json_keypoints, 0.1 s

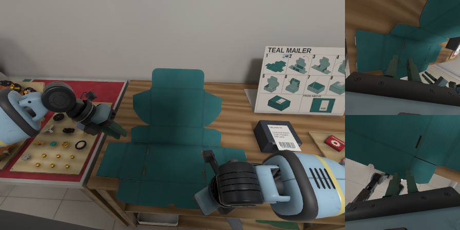R 337 -61 847, 16 15 -98, 63 -78 -2, 19. L 470 241 920, 14 -53 -84, 8 -84 54, 23. Base. Head 9 46. Camera 171 13 1358, 69 11 -72, 16 -99 0
{"right": {"points": [318.0, -79.2, 963.5, 324.9, -45.6, 846.9, 349.2, -75.6, 846.1]}, "left": {"points": [452.8, 303.9, 1020.8, 471.5, 222.8, 931.7, 467.9, 258.9, 908.5]}, "base": [0.0, 0.0, 0.000], "head": [0.157, 0.805]}

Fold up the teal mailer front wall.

{"right": {"points": [272.7, -48.9, 958.9, 295.0, -21.0, 843.6, 305.8, -45.1, 842.9]}, "left": {"points": [459.8, 226.6, 1007.5, 474.7, 153.5, 906.7, 467.3, 221.6, 882.4]}, "base": [0.1, 0.0, 0.000]}
